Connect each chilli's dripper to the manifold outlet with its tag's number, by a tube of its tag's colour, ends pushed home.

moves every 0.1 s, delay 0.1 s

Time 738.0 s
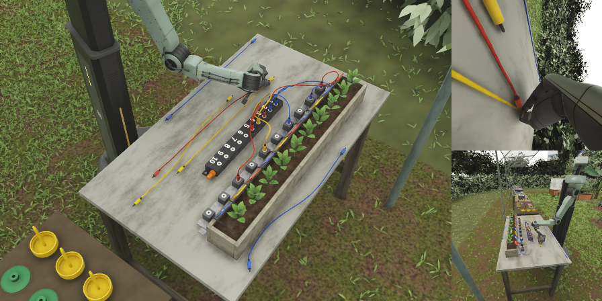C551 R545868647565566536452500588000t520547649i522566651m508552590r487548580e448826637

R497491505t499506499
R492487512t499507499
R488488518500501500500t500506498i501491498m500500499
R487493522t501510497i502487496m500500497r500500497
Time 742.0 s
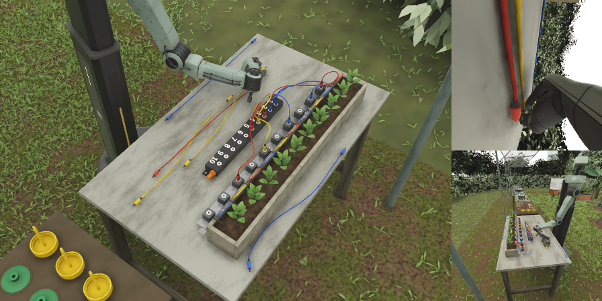C551 R540869667563550560432497574000t520544648i521571649m508551586r486548576e447827641

R500496501m500500496r500500497
R500491500t501505499i501494498m500500496r500501497
R500487500t500502500i500497499m500500496r500501497
R500484500t500501500i500499500m500501497
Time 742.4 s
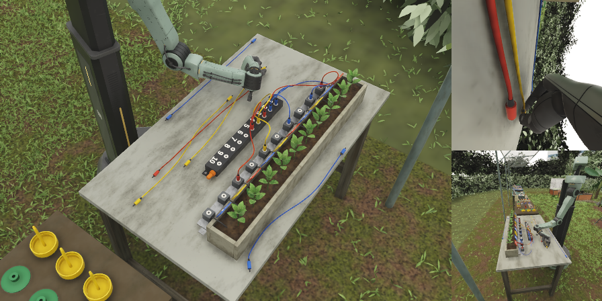C551 R541866667563550559432497574000t520543648i522570649m508552581r486549572e447827641

R500483500r500501499
R500486500t500503499i500498499m500501500
Rt500504499i500497499m500500501
Rr500500501
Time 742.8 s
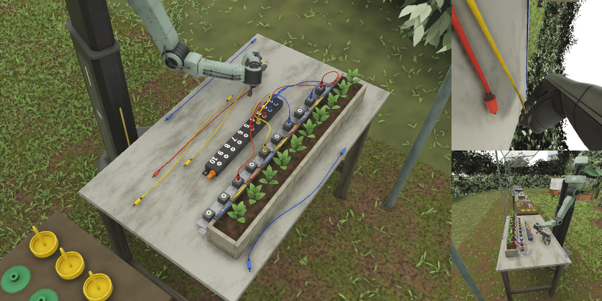C551 R540860667563550559433498574000t519542648i521571650m508553579r486550571e447827641

Rm500500501
hold
R497495495i501495499
R490488486499501500500r500500499
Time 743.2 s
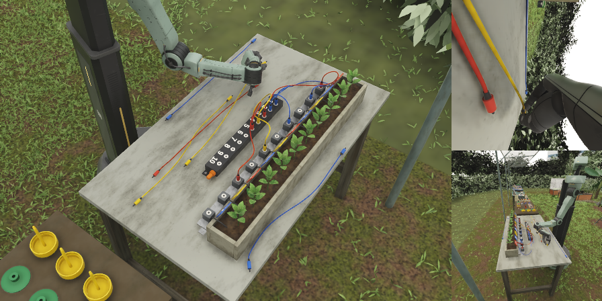C551 R540859667563550559432497574000t519543648i521571650m508553580r486550572e446827641

R485485481498507501500m500500499
R484486484496516503500t501505499r500501499
R486486488495522504500t501507498i501493498m500501498r500501498
R486486489496525505500t501508498i501492498m500501497r500501498
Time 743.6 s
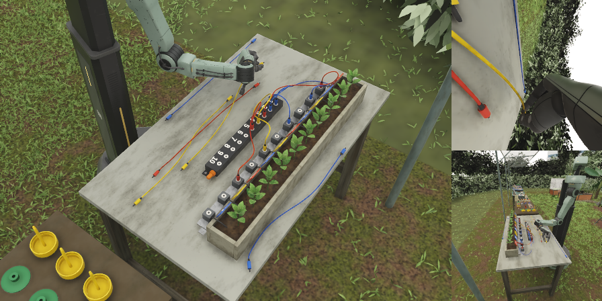C551 R534853658572556542450500586000t519543648i522570650m508553579r486551570e434831644

R486485487496527506500t501510497i501490497r500501498
R487485486497529508500t501509498i501491497r500501498
R487485485498530509500t501507498i501493497m500500499
R488487485498530509500t501508498i501492497
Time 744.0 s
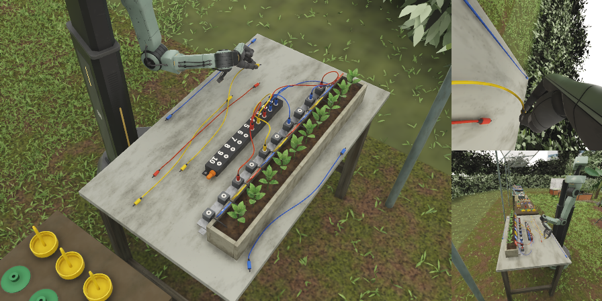C551 R529847651575565510486501599000t519543648i522570650m509554577r486552568e419834651

R489488484499530510500t501507498i501493498
R489489483501530510500t501508497i501492497
R490489481502530509500t501505499i501495499m500500499
R490491480503530509500t501505498i501494498
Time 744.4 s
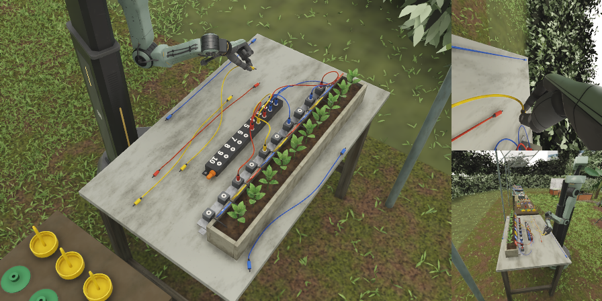C551 R522842641559577475537502593000t519543648i522570650m509554576r486552567e411835654

R490492479505530509500t501507498i501493498
R491494478506530509500t501508497i501492497
R492495477506530508500t501510497i501491497
R492496476507530507500t502511497i502489497
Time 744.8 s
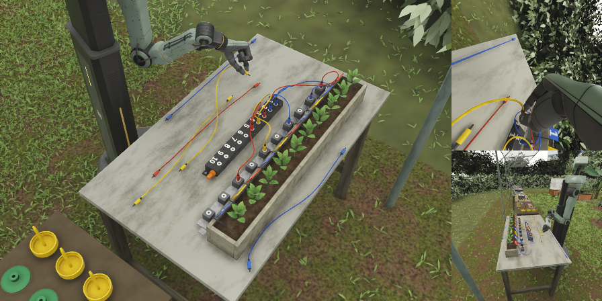C551 R518839632536585462570503571000t520543648i522570650m509554575r486552567e412835654

R492496476508530507500
R492496475509530506500t501511497
R491497474509529505500
R491498473510529504500
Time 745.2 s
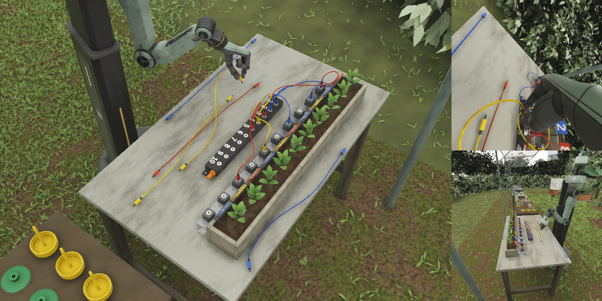C551 R512838619507593464596503528000t520544648i522570650m509554575r486552567e417834652

R490498473510530503500
R490497473510530501500
R489497473510530500500
R489498473510530499500
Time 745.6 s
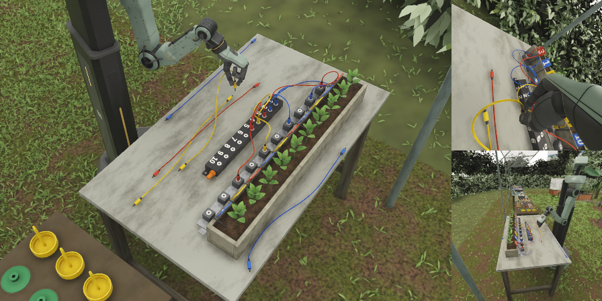C551 R507837608492598481598504482000t519544648i522570650m509554575r486552567e422834649

R488498473510529497500
R487498473509529496500
R487498472509529496500t501509497i501490496
R488498472509529495500t502510497i502489496
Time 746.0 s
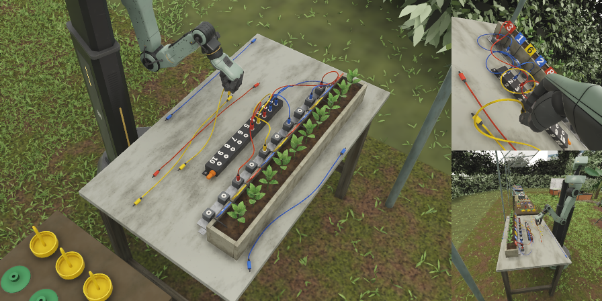C551 R502836598493600498584505446000t519544648i522570650m509554575r486552567e423834646

R489499472508530493500
R492501473506530492500
R495502473505529492500i501489496
R500503474505529491500
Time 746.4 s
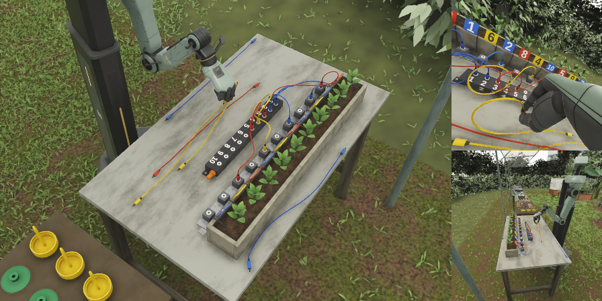C551 R498836586507599511552506415000t520544648i522570650m509554575r486552567e423833644

R505504474504530490500
R510505477502530490500
R513506481501529489500
R516507484500529489500
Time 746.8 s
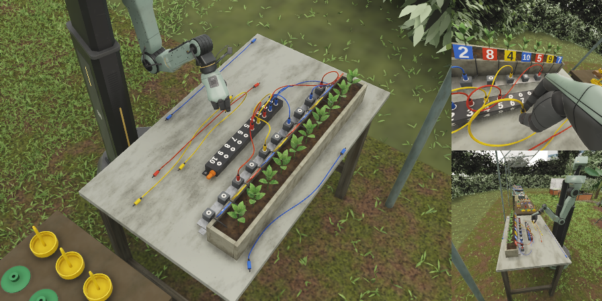C551 R502838575527596509510507401000t520544648i522569650m509554575r486552567e425833643

R518508486499530489500
R520509488497530489500
R520510489496529490500
R520513489496527490500
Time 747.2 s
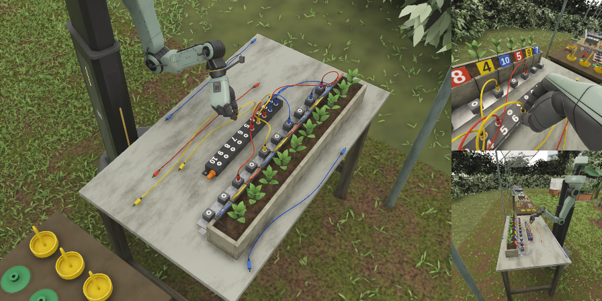C551 R510841568543590491466507406000t520544648i522569650m509554575r486552567e430832643

R519517489496524491500
R514521492497516494500
R507522496
R502515498t501509497i501491497
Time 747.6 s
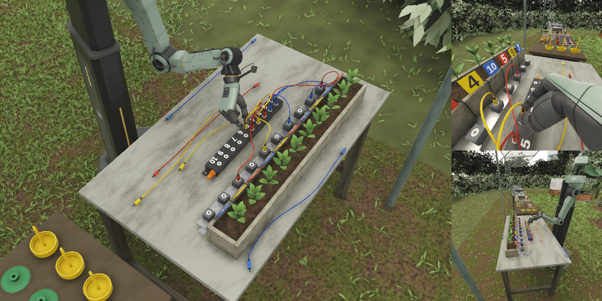C551 R518851563547584473441507420000t520543648i522569650m509554575r486552567e434831642

Rt501508498i501492498
Rt501507498i501494498
Rt501504499i501496499m500500501
Rm500500502r500499501
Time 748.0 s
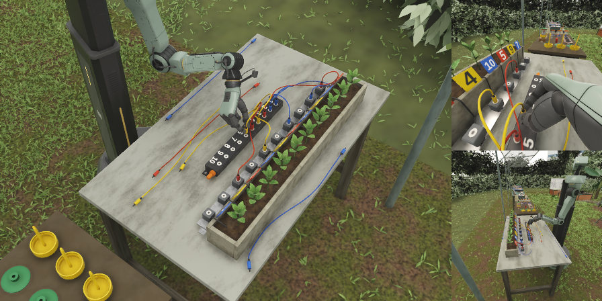C551 R518852563547584473441507420000t520543648i521570650m509554575r486552567e434831643

Rr500499502
Rm500500502
hold
hold
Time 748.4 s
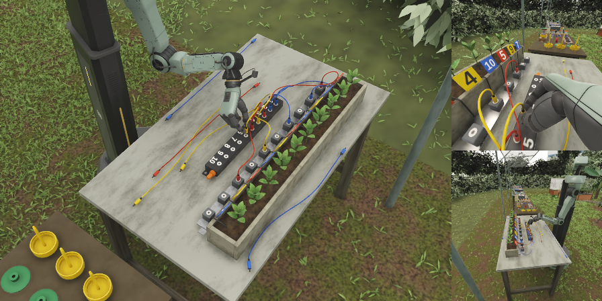C551 R518852563547584473441507420000t520543648i522570650m509554578r486551569e434831643

hold
hold
hold
hold
